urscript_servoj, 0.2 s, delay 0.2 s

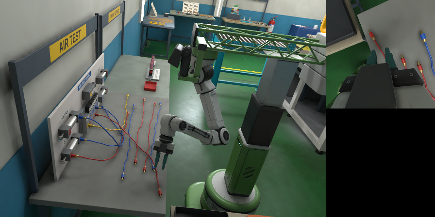R joints -141 36 90 129 -19 -100 -45, 497 383 100, 10 49 -87, 98 -18 1, 26. Torso joints 522. Base. Camera 545 1331 953, -2 -87 -49, -99 -4 12
servoj([-2.4693, 0.6268, 1.5638, 2.2468, -0.3389, -1.7501, -0.7773])
rq_move(184)
set_torso([0.522])
set_base([0.000, 0.000, 0.0000])

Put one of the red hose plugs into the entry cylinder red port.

servoj([-2.3771, 0.5882, 1.4199, 2.0418, -0.2136, -1.7256, -0.8835])
set_base([0.000, 0.000, 0.0001])
